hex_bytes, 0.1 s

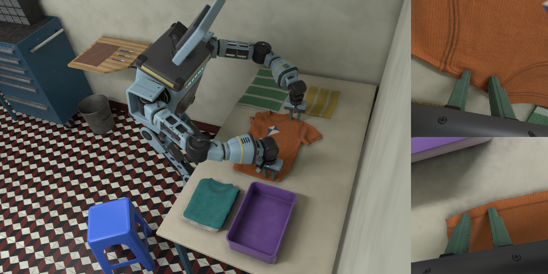R 129 1316 1010, 0 100 1, -89 0 45, 27. L 316 1319 1394, -1 100 -1, -90 -1 43, 28. Base. Camera 2118, -10 70 70, 99 13 0

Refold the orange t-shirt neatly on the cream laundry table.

7F8802821800800800C1E80180581D800800800BF4800800800
